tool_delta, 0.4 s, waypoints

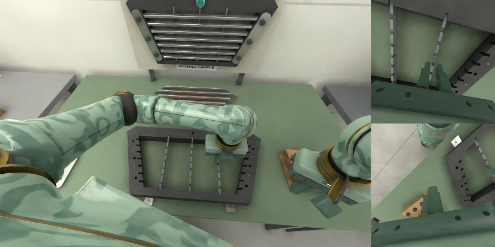R 270 391 98, -1 100 0, -85 -1 53, 0. L 113 481 212, 1 100 0, 100 -1 -7, 14. Base. Head 23 53. Camera 543, 0 80 61, 100 0 0

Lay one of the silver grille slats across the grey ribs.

R500500500 L522490477500500478508 B500500500 E500500
